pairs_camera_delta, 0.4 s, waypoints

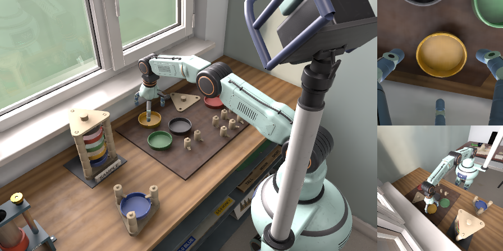R -184 -80 1513, -10 69 72, -84 32 -43, 123, tips 0 -70 147, 60 35 147, -60 35 146. Base. Camera 1041, 2 -75 -66

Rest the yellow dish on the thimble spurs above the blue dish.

position x=-2 y=+26 z=+22 rotation rx=+0.0 ry=+0.4 rz=+0.3 grip=+1 thumb thumb_x=+0 thumb_y=+0 thumb_z=+0 index index_x=+1 index_y=+1 index_z=-1 middle middle_x=+0 middle_y=-1 middle_z=+0 | base forward=+0 left=+0 turn_left=+0.0
